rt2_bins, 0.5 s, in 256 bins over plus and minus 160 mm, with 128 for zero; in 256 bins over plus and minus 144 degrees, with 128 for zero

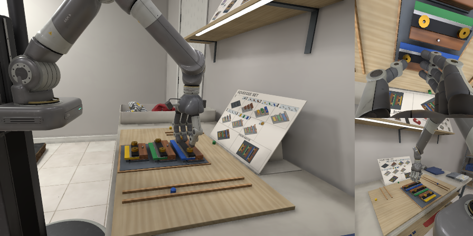R 613 -90 93, -1 0 -100, -28 96 0, 31, tips 0 -28 176, 30 26 178, 0 26 178, -30 26 178. Base. Camera 449 -776 341, 16 96 -23, 99 -16 4

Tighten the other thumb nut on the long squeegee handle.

0 129 116 128 128 128 168 203 128 128 128 128 128 128 128 128 128 128 128 128 128 128 128
